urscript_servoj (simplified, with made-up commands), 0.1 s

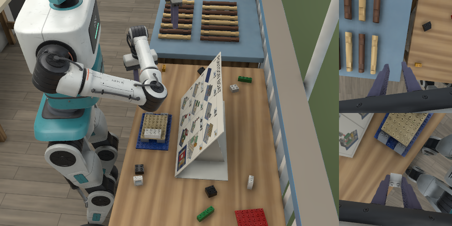R joints 63 -5 -87 100 -116 99 -5, 278 100 98, 0 0 -100, -96 -29 0, 30. L joints 87 76 -88 96 89 -89 28, 431 452 188, 0 0 -100, 13 -99 0, 34. Torso joints 393. Base. Camera 356 -1021 1067, 2 70 -71, 100 -4 -1
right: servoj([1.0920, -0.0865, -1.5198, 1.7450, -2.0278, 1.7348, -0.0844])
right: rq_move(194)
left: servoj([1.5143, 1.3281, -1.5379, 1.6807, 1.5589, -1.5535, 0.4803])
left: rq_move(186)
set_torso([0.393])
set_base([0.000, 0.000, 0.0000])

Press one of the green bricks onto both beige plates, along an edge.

right: servoj([1.0927, -0.0867, -1.5200, 1.7445, -2.0275, 1.7342, -0.0864])
right: rq_move(255)
left: servoj([1.5141, 1.3262, -1.5388, 1.6834, 1.5551, -1.5530, 0.4846])
set_base([0.000, 0.000, 0.0002])
